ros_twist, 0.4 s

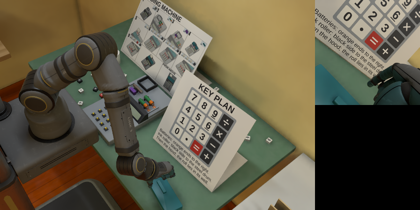R 256 -341 80, 0 0 -100, 99 -17 0, 49, tips 13 -2 104, 12 82 106, 5 36 62. Base. Camera -119 -794 1101, 41 52 -75, 80 -61 1

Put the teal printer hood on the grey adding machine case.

twist: {linear: {x: 0.001, y: 0.004, z: -0.077}, angular: {x: 0.00, y: 0.00, z: 0.00}}
gripper: {position: 0.049}
thumb: {thumb_x: 0.000, thumb_y: 0.000, thumb_z: 0.000}
index: {index_x: 0.000, index_y: 0.000, index_z: 0.000}
middle: {middle_x: 0.000, middle_y: 0.000, middle_z: 0.000}
cmd_vel: {linear: {x: 0.000, y: 0.000}, angular: {z: 0.000}}
